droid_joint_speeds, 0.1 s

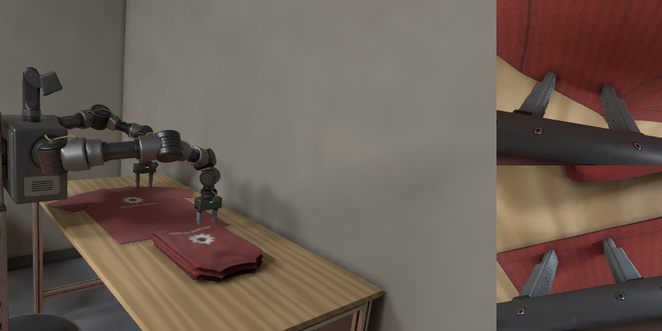R joints 102 25 -129 61 -65 25 39, 648 -346 15, 0 0 -100, -100 1 0, 60. L joints 101 19 -126 62 -66 24 -135, 652 278 14, 0 0 -100, -100 1 0, 60. Torso joints 630. Base. Camera -320 -1766 665, 62 75 -22, 78 -61 10

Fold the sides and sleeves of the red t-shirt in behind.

[0.01, 0.02, 0.02, 0.04, 0.00, -0.04, 0.02, 0.45, -0.01, 0.01, 0.01, 0.02, 0.01, -0.02, 0.01, 0.45, 0.000, 0.000, 0.000, 0.00]
